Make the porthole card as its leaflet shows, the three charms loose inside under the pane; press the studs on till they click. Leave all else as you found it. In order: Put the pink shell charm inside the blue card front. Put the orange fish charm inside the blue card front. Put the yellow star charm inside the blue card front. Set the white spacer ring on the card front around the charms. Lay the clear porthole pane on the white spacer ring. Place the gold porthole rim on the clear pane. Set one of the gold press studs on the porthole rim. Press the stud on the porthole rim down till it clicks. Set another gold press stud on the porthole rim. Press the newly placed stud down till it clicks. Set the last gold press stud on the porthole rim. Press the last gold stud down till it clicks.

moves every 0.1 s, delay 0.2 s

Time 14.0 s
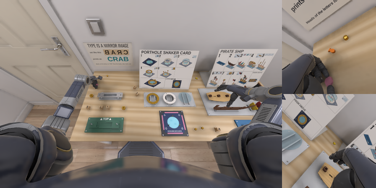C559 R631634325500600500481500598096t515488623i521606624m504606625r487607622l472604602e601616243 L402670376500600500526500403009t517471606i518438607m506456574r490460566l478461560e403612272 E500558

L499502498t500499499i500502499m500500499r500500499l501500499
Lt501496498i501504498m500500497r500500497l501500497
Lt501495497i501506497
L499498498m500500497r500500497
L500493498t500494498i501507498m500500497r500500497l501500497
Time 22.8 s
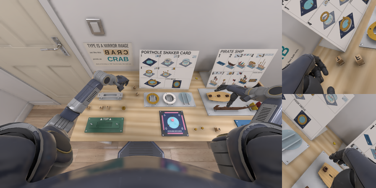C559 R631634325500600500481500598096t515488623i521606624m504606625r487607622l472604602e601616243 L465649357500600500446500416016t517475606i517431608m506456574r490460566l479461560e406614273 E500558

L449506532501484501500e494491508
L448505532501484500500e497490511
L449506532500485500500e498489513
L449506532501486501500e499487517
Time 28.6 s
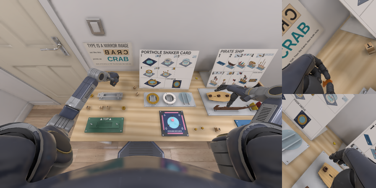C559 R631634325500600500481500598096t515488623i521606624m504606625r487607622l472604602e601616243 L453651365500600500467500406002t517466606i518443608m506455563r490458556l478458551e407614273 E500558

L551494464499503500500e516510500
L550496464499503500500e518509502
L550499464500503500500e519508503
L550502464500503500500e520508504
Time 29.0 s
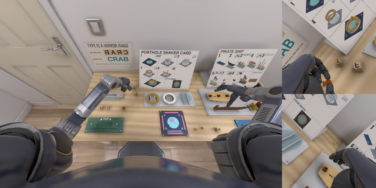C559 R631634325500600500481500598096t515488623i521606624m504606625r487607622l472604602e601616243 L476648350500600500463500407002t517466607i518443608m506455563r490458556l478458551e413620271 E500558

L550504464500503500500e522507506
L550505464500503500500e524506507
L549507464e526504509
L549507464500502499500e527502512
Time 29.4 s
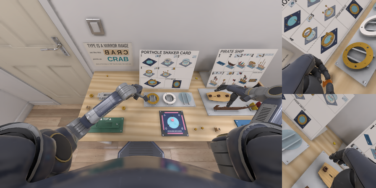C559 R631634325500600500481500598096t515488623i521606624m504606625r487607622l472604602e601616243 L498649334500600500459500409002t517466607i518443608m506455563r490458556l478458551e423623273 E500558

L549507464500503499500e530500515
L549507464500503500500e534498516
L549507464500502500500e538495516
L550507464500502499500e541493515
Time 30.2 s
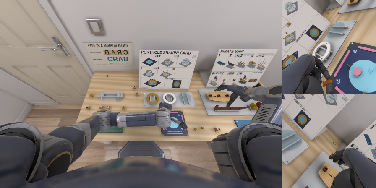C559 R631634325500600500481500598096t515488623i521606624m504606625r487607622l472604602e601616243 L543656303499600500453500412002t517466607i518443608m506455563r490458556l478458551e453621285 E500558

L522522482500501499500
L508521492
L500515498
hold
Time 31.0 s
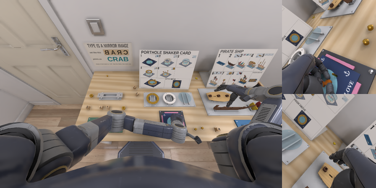C559 R631634325500600500481500598096t515488623i521606624m504606625r487607622l472604602e601616243 L559667291500600500451500413002t517466607i518443608m506455563r490458556l478458551e468619283 E500558

L500500499
L501500499
L501500499
hold
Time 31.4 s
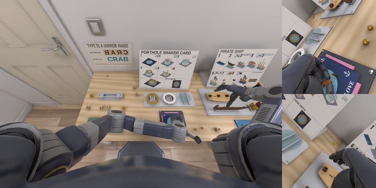C559 R631634325500600500481500598096t515488623i521606624m504606625r487607622l472604602e601616243 L560667291500600500451500413002t517466607i518443608m506455563r490458556l478458551e468619283 E500558

hold
hold
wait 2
R489498501 Lt501495497i501506497r500499500
R477496503 Lt500498499i500502499
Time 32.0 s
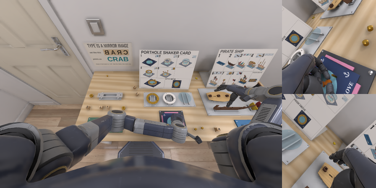C559 R631634325500600500481500598096t515488623i521606624m504606625r487607622l472604602e601616243 L560667291500600500451500413002t517466607i518443608m506455563r490458556l478458551e469619283 E500558

R464494505 Lt500501500i500499500r500501500
R455494507 L499498499t500502500i500498500r500501500
R449494509e487509502 L499488499t500504502i500496500
R446494510e488508504 L497478501t500505501i500496500
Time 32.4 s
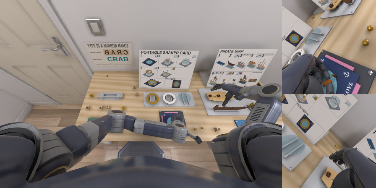C559 R622633327500600500481500598096t515488623i521606624m504606625r487607622l472604602e597619243 L560667291500600500451500413002t517466606i518443608m506455563r490457556l478458551e468619283 E500558

R445494509e487509507 L486477512t499509500i498489500m500501505r500502502l500501501
R444496509e487508508 L473479524500499500500t500506499m500500506r500501506l500502505
R444497510 L463485532m500500506r500501506l500501504e466504506
R444498510 L458490536500499501500m500500506l500500505e462505503
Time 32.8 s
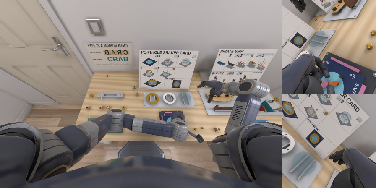C559 R599631331500600500482500598096t515488623i521606624m504606625r487607622l472604602e591623245 L557660293500600500451500413011t517472608i518437608m507456564r490459557l478459551e466619285 E500558

R447500508 L457492538m500501505r500500502l501501504e462505498
R453502507 L458493537500498500500m500501504r500500502l501501504e464505495
R465506505 L458493537r500500502e467503494
R477508503 L458494537500499501500r500500502
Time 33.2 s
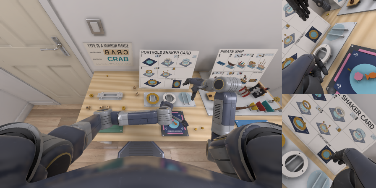C559 R575630335500600500482500598096t515488623i521606624m504606625r487607622l472604602e586626249 L540655309500600500452500412018t517476607i517430608m507456572r490460563l478460557e450621285 E500558

R488505501 L458494537500498501500r500500502l500500501
L458495537
L458495537500499500500e475497496
L457496537501498500500e476494499
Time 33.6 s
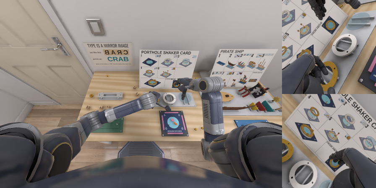C559 R564633337500600500481500598096t515488623i521606624m504606625r487607622l472604602e583627251 L522652326500600500455499411018t517476607i517430608m506457574r490460565l479461559e437622282 E500558

L459497536
L463499533500499500500
L472502525
L482506515
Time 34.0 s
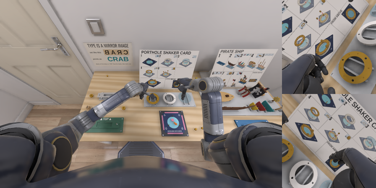C559 R564633337500600500481500598096t515488623i521606624m504606625r487607622l472604602e583627251 L503651342500600500456500410018t517476607i517430608m506457574r490460566l479461560e426620280 E500558

L491505507
hold
hold
hold
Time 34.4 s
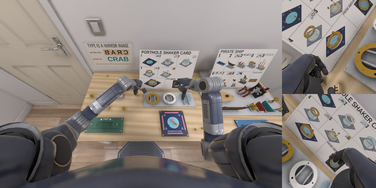C559 R564633337500600500481500598096t515488623i521606624m504606625r487607622l472604602e583627251 L495653351500600500457500410018t517476607i517430608m506457574r490460566l479461560e423620280 E500558

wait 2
L500499498
hold
L500500499
hold
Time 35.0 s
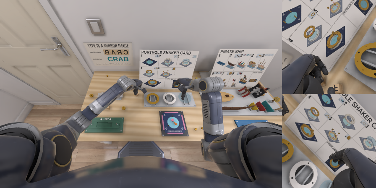C559 R564633337500600500481500598096t515488623i521606624m504606625r487607622l472604602e583627251 L495652350500600500457500410018t517476607i517430608m506457574r490460566l479461560e423620280 E500558

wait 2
B500496500
B500489500
B500481500
L503499499 B501473500
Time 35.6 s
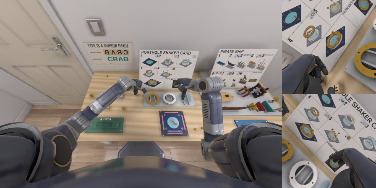C559 R564633337500600500481500598096t515488623i521606624m504606625r487607622l472604602e583627251 L495653350500600500457500410018t517476607i517430608m506457574r490460566l479461560e424620280 E500558

B501466499
B501460499
B501454500
B501448500
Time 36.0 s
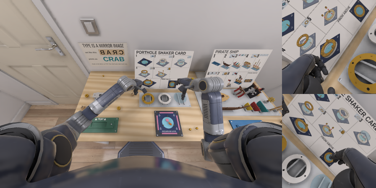C559 R564633337500600500481500598096t515488623i521606624m504606625r487607622l472604602e584627251 L495653350500600500457500410018t517476607i517430608m506457574r490460566l479461560e424620280 E500558

B500444500
B501440499
B501437499
B501435500
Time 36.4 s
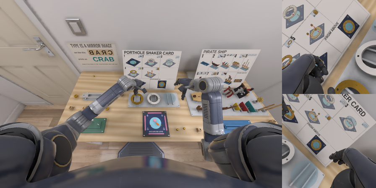C559 R564633337500600500481500598096t515488623i521606624m504606625r487607622l472604602e583627251 L495653350500600500457500410018t517476607i517430608m506457574r490460566l479461560e423620280 E500558

B501433500
B501433499
B501434499
B501436500
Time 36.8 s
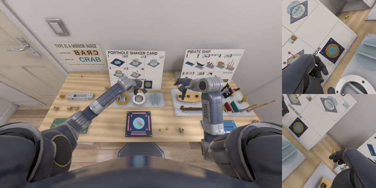C559 R564633337500600500481500598096t515488623i521606624m504606625r487607622l472604602e583627251 L495653350500600500457500410018t517476607i517430608m506457574r490460566l479461560e423620280 E500558

B501438500
B501441499
B501445499
B501450500
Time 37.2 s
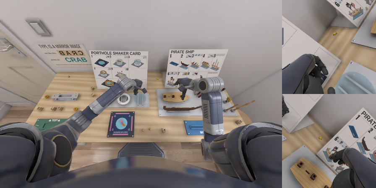C559 R564633337500600500481500598096t515488623i521606624m504606625r487607622l472604602e582627251 L495653350500600500457500410018t517476607i517430608m506457574r490460566l479461560e423620280 E500558

B501456500
B501463500
B501469500
B500476500
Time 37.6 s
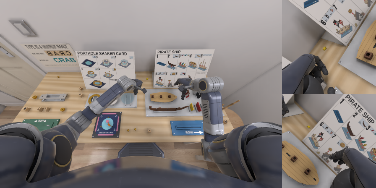C559 R564633337500600500481500598096t515488623i521606624m504606625r487607622l472604602e582627251 L494653350500600500457500410018t517476607i517430608m506457574r490460566l479461560e422620280 E500558

B500484500
B500492500
hold
hold
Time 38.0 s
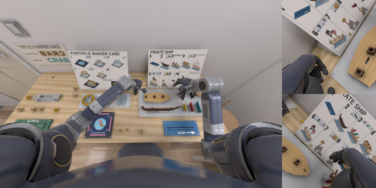C559 R563633337500600500481500598096t515488623i521606624m504606625r487607622l472604602e582627251 L494653350500600500457500410018t517476607i517430608m506457574r490460566l479461560e422620280 E500558

hold
hold
hold
L501501511
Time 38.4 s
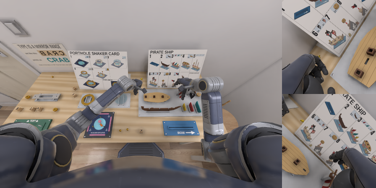C559 R564633337500600500481500598096t515488623i521606624m504606625r487607622l472604602e583627251 L495653350500600500457500410018t517476607i517430608m506457574r490460566l479461560e423620280 E500558

R499499499 L501503525
L503504535
L503505541
L504505543
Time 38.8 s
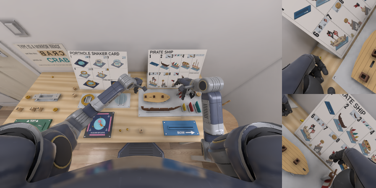C559 R564633337500600500481500598096t515488623i521606624m504606625r487607622l472604602e583627251 L495653356500600500457500410018t517476607i517430608m506457574r490460566l479461560e424618284 E500558

L505505542e516479528
L505506542e519478527
L504507542501499500500e524478525
L504506536
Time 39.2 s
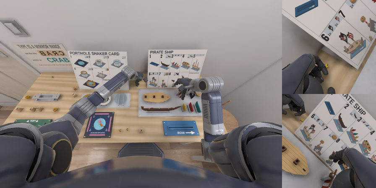C559 R564633337500600500481500598096t515488623i521606624m504606625r487607622l472604602e583627251 L497656375500600499457499410018t517476607i517430608m506457574r490460566l479461560e430609296 E500558

L504505528
L502503515
hold
hold
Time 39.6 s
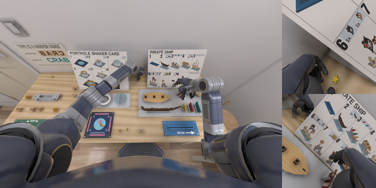C559 R564633337500600500481500598096t515488623i521606624m504606625r487607622l472604602e583627251 L499659391499600499457499410018t517476607i517430608m506457574r490460566l479461560e441600305 E500558

hold
hold
hold
hold
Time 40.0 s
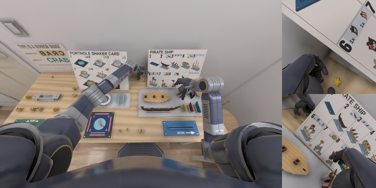C559 R564633337500600500481500598096t515488623i521606624m504606625r487607622l472604602e583627251 L499660392500600500457500410018t517476607i517430608m506457574r490460566l479461560e442600306 E500558

L499499499
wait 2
L502511500500503499500
L506522501500505499500
L505524500500504500500
L502520499
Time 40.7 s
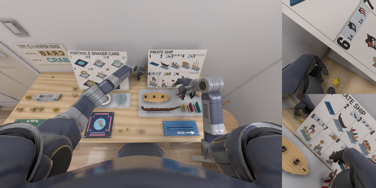C559 R564633337500600500481500598096t515488623i521606624m504606625r487607622l472604602e583627251 L500663393500600500455500411018t517476607i517430608m506457574r490460566l479461560e443600306 E500558

L500512499501501500500
hold
hold
L499502498
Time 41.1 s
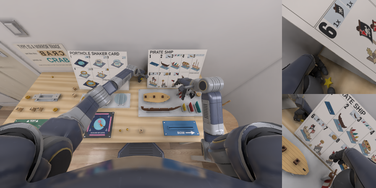C559 R564633337500600500481500598096t515488623i521606624m504606625r487607622l472604602e583627251 L501670393500600500452500412017t517476606i517431607m506457574r490460566l479461560e448601306 E500558

Lt500496500i500503501
Lt500495500i500504501
Li500504501
Li500505500
Lt500498500i500505500
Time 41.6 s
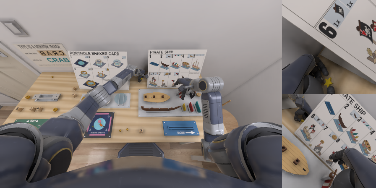C559 R564633337500600500481500598096t515488623i521606624m504606625r487607622l472604602e583627251 L501670393500600501452501412013t517473606i517433607m506457574r490460566l479461560e448601306 E500558

hold
Lt500498500i500504501
Lt500497500i500504501
Li500504501
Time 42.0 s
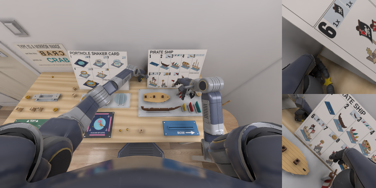C559 R564633337500600500481500598096t515488623i521606624m504606625r487607622l472604602e583627251 L501670393500600501452501412008t517471606i518438607m507457574r490460566l479461560e448601306 E500558

Lt500496500i500504500
Lt501496500i501505500
Lt501501500i500501500
Lt501499499i501502499m500500499r500500499l500500499
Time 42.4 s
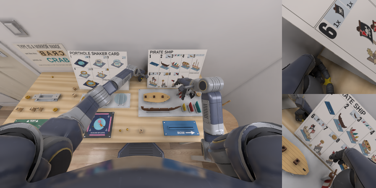C559 R564633337500600500481500598096t515488623i521606624m504606625r487607622l472604602e583627251 L501670393500600501452501412003t517467606i518442608m507457574r490460566l479461560e448601306 E500558

Lt501496497i501504497m500500497r500500497l500500497
Lt500494497i501505497l501500497
L499498497m500500497r500500497
L499493497t500495498i501506498m500500497r500500497l501499497
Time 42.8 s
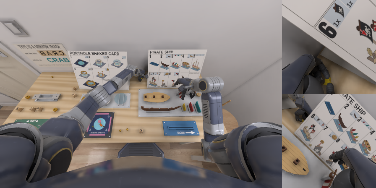C559 R564633337500600500481500598096t515488623i521606624m504606625r487607622l472604602e583627251 L501670393500600501452501412002t518467606i519442607m507457572r490460564l478461558e448601306 E500558

L498482496m500500497
L497473491m500500497r500500497
L494475476m500500497r500500497l500500498
L491480461e464516483
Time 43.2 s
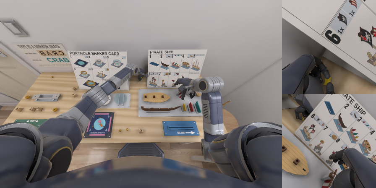C559 R564633337500600500481500598096t515488623i521606624m504606625r487607622l472604602e583627251 L501665392500600500452500412002t518466606i519442608m507457568r490460561l479460555e445601305 E500558

L488485452499495500500m500500497r500499497l500500498
L486489447499488500500
L483492448499479500500
L480495452499470500500m500499498r499499499l500499499
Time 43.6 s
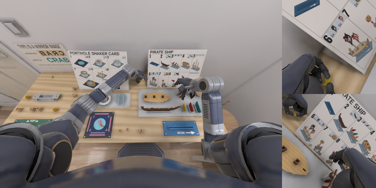C559 R564633337500600500481500598096t515488623i521606624m504606625r487607622l472604602e583627251 L497656375500600501457501410002t518466606i519442608m507457565r491459558l479460553e431608297 E500558

L477498458499466500500
L473500462499465501500e505519471
L469502464499465501500m500499500r500498499l500499499e505516473
L466503465499466501500e507515472
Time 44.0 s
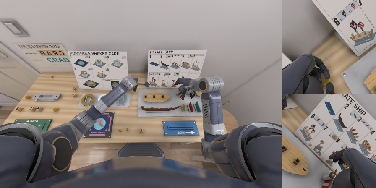C559 R564633337500600500481500598096t515488623i521606624m504606625r487607622l472604602e583627251 L488654355501600500501500400002t518466606i519442608m507456563r490458556l478459552e428621281 E500558

L468503469499472501500e507512473
L474502475499479501500e505509477
L484502484499488501500
L493502494
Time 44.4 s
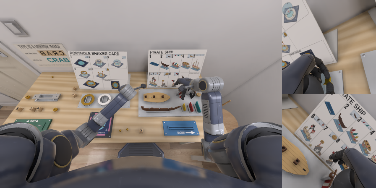C559 R564633337500600500481500598096t515488623i521606624m504606625r487607622l472604602e583627251 L474655341501600500545500411002t518466606i519442608m507455563r490457556l478458551e430628267 E500558

hold
hold
hold
B497503500
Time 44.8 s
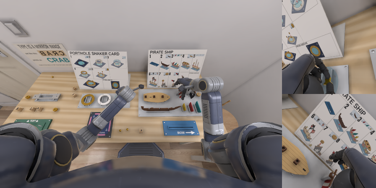C559 R564633337500600500481500598096t515488623i521606624m504606625r487607622l472604602e583627251 L471656339500600500551500414002t518466606i519442608m507455563r490457556l478458551e431629263 E500558

B490510500
B480518500
B472526500
B465533500
